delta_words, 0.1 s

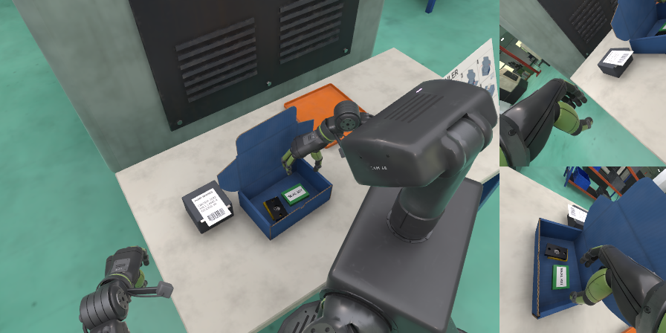R 107 861 692, -2 100 0, -100 -2 -3, 64, tips 15 7 124, 24 86 125, 6 86 125, -10 40 64, -22 40 58. L -302 806 352, -4 98 18, 15 18 -97, 32, tips 15 -23 124, 21 -70 125, 4 -70 125, -12 -71 122, -27 -73 109. Base. Camera 989, -5 77 63, 100 6 0

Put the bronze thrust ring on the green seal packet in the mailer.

R right 34 up 1 away 26 cw 9 tipright 1 close 1t500500500i500500500m500500500r500500502l500500500 L right 0 open 1t500500500m500500500r500501500 B500500500
